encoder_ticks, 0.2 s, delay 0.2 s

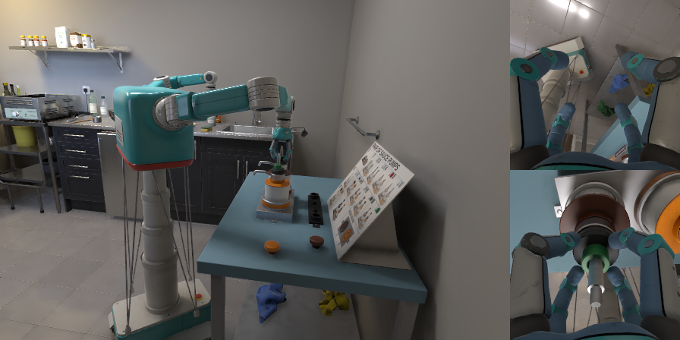R joints 88 77 -87 107 -79 79 46, 443 -340 192, 0 0 -100, -100 1 0, 43, tips 0 -28 123, 27 0 123, 0 28 123, -26 0 123. L joints 78 82 -60 102 -77 99 68, 436 386 282, 0 0 -100, 88 48 0, 70, tips 0 42 123, 41 0 123, 0 -41 123, -42 0 123. Torso joints 509. Base. Camera -279 -1303 500, 50 81 -29, 86 -52 4
3052,2929,1060,3260,1152,2947,2570,43,0,-28,123,27,0,123,0,28,123,-26,0,123,2937,2980,1370,3209,1167,3180,2823,70,0,42,123,41,0,123,0,-41,123,-42,0,123,509,0,0,2048

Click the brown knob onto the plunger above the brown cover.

3058,2931,1064,3261,1158,2955,2569,55,0,-37,123,38,0,123,0,37,123,-37,0,123,2937,2980,1370,3210,1167,3179,2823,70,0,41,123,41,0,123,0,-42,123,-42,0,123,509,0,0,2048
